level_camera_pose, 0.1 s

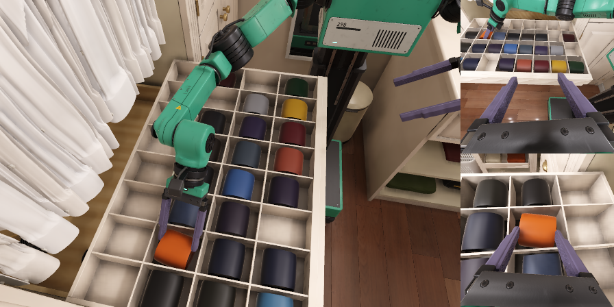R -120 641 197, -20 73 -66, -95 3 32, 67. L 352 448 429, -79 59 15, 12 -10 99, 80. Camera 1619, -1 84 55, 100 1 0
R470660299480573434405503532067 L588612357421559515512490599080

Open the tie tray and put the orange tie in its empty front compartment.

R469663296480572434405503532067 L588612357421559515512491599080
